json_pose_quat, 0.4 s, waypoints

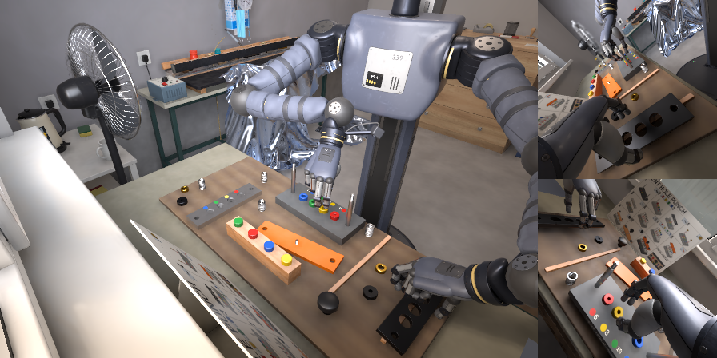R 464 10 77, 2 0 -100, 98 18 2, 28, tips 15 24 125, 24 67 126, 6 68 125, -10 41 59, -22 41 54. L 598 287 45, -3 -12 -99, 19 97 -13, 66, tips 15 -6 124, 24 -87 125, 6 -87 125, -10 -40 66, -22 -39 59. Base. Camera 1083 280 596, -67 -48 -57, -58 81 -1
{"right": {"position": [0.464, 0.010, 0.077], "rotation": [0.008, 0.640, 0.769, 0.009], "gripper": 0.028, "thumb": [0.015, 0.024, 0.125], "index": [0.024, 0.067, 0.126], "middle": [0.006, 0.068, 0.125], "ring": [-0.010, 0.041, 0.059], "little": [-0.022, 0.041, 0.054]}, "left": {"position": [0.598, 0.287, 0.045], "rotation": [0.007, -0.096, -0.993, 0.063], "gripper": 0.066, "thumb": [0.015, -0.006, 0.124], "index": [0.024, -0.087, 0.125], "middle": [0.006, -0.087, 0.125], "ring": [-0.010, -0.040, 0.066], "little": [-0.022, -0.039, 0.059]}, "base": [0.000, 0.000, 0.000]}

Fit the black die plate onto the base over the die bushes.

{"right": {"position": [0.482, -0.045, 0.132], "rotation": [0.008, 0.601, 0.799, 0.009], "gripper": 0.032, "thumb": [0.015, 0.023, 0.125], "index": [0.024, 0.071, 0.125], "middle": [0.006, 0.070, 0.125], "ring": [-0.010, 0.039, 0.063], "little": [-0.021, 0.039, 0.059]}, "left": {"position": [0.599, 0.289, 0.033], "rotation": [0.010, -0.094, -0.991, 0.097], "index": [0.023, -0.087, 0.125], "middle": [0.006, -0.088, 0.125], "ring": [-0.010, -0.040, 0.065], "little": [-0.022, -0.040, 0.059]}}
